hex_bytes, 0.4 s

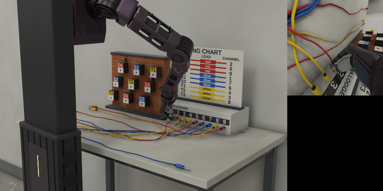R 137 522 1872, 59 73 33, -73 31 61, 0, tips 16 32 105, 15 46 106, 5 37 55, -8 35 49, -18 34 45. Base. Camera 561, 0 22 98, 100 0 0

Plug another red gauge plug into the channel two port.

8088067FF800800800FE88028257E98047D07DF8008087EC7F48057F5800800800804800801
